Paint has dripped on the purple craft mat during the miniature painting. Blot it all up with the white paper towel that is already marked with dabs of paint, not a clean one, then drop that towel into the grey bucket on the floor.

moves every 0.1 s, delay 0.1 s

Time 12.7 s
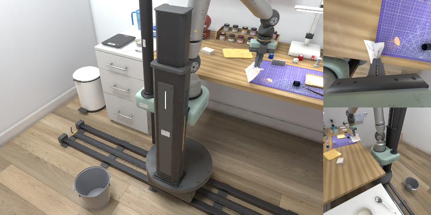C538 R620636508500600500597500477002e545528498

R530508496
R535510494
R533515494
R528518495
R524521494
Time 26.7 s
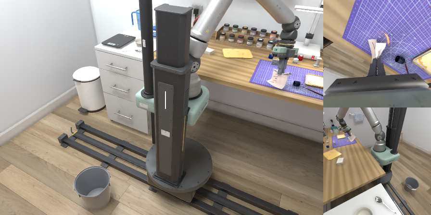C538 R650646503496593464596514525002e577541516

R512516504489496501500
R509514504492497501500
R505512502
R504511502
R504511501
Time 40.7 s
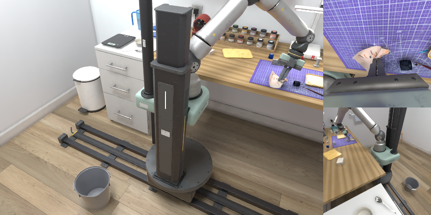C538 R653657507469593480587519455002e594554519

hold
hold
hold
hold
R500499501
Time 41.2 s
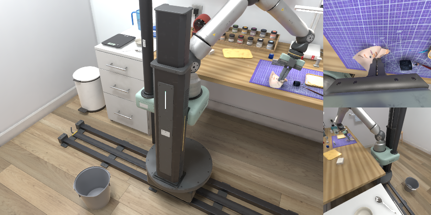C538 R653657507469593480587519455002e594554519

R496492502501501498500
R490484503503501496500
R485477504504501494500
R483473506504501493500
R482471506504501493500
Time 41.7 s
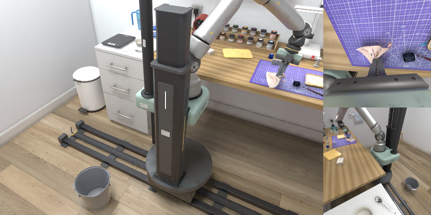C538 R647647509478596486588514455002e582544516

R480473504505502493500
R473480500505502492500
R467486496505501491500
R465491493505501491500
R467496492505502492500
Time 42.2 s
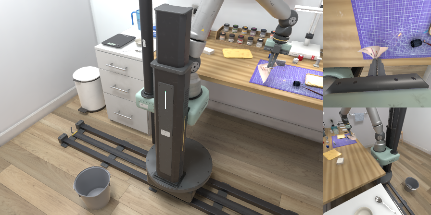C538 R633637509492600495588505454002e563533508

R475498494504501495500
R484499496502500497500
R492499498501500498500
R497499499
hold
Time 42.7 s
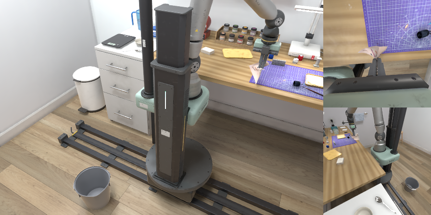C538 R623636506500600500588500453002e547528499

hold
hold
hold
hold
hold
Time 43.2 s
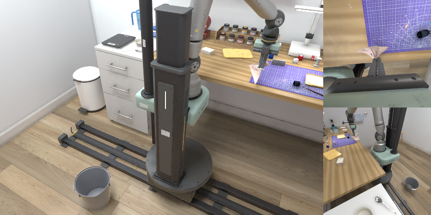C538 R623636506500600500588500453002e547528499

R503500502500504500500
R507501504499508500500
R511501505499511500500
R514500507500514500500
R516501507500516500500
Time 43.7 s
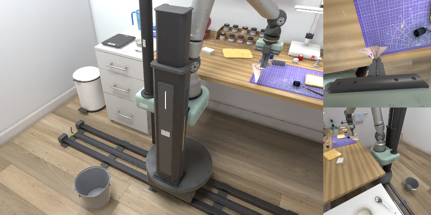C538 R628636508500600499579500439002e552529502

R517501508500517500500
R516501508500517501500
R516501508499516501500
R516500508499516500500
R516500508500517500500
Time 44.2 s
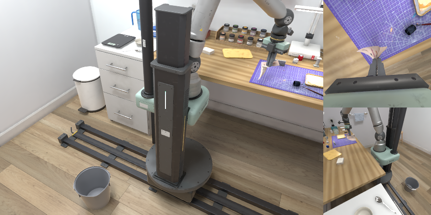C538 R637637513498600498555500417002e560532507

R517501508500517500500
R517501508499517500500
R516501508499516500500
R516501508500516500500
R516501507500517500500e513508514
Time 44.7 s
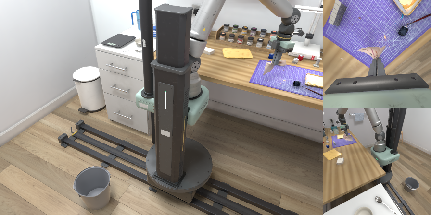C538 R646637518498600498526499403002e568536513

R515502506499517500500
R513504505499516500500
R510507500500514501500
R506515491500511502500
R502523482499509503500
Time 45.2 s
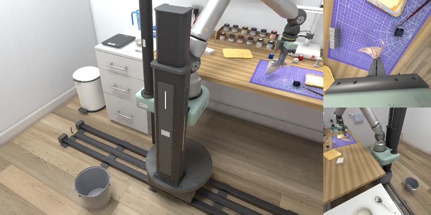C538 R652641518495600498498498400002e575541519

R499527478498508503500
R497526478498506503500
R497522481499505503500
R497518486499504502500
R498514492
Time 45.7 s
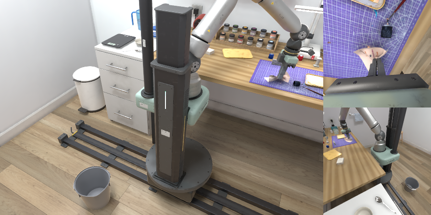C538 R652653508489599497487495401002e582545519

R499511495
R500506496
R500501496
R499500496
R499500496
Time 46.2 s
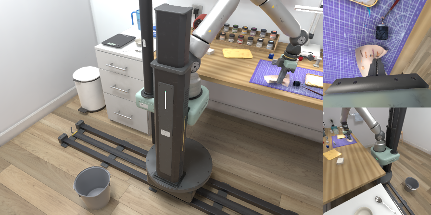C538 R651657505489599496486495401002e584546519

R500500497
R500500497
R499500497
R499500496
R500500496
